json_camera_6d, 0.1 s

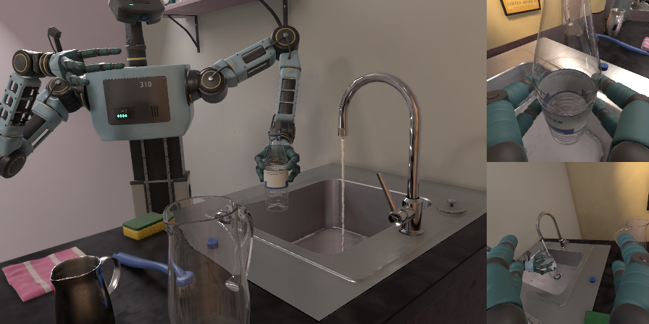R -340 -229 957, 93 10 -35, -36 47 -80, 112, tips 19 -66 131, 19 66 131, -19 66 131, -19 -66 131. L 85 27 1056, -17 54 -82, -98 0 21, 53, tips 19 33 131, 19 -35 131, -19 -37 131, -19 35 131. Camera 1306, -6 -97 -24
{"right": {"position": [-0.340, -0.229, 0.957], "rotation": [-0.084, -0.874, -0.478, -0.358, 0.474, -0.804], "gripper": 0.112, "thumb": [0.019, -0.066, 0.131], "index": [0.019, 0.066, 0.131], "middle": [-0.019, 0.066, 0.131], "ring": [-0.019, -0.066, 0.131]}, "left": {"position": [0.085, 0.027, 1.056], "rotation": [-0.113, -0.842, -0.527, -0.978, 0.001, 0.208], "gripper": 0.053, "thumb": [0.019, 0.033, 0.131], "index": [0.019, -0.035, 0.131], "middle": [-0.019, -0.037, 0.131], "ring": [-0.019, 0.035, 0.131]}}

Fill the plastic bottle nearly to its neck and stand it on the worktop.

{"right": {"position": [-0.340, -0.229, 0.957], "rotation": [-0.085, -0.875, -0.477, -0.359, 0.473, -0.805], "gripper": 0.112, "thumb": [0.019, -0.066, 0.131], "index": [0.019, 0.066, 0.131], "middle": [-0.019, 0.066, 0.131], "ring": [-0.019, -0.066, 0.131]}, "left": {"position": [0.156, 0.045, 1.077], "rotation": [-0.026, -0.842, -0.538, -0.995, 0.075, -0.069], "gripper": 0.038, "thumb": [0.019, 0.023, 0.129], "index": [0.019, -0.017, 0.127], "middle": [-0.019, -0.018, 0.128], "ring": [-0.019, 0.017, 0.127]}}
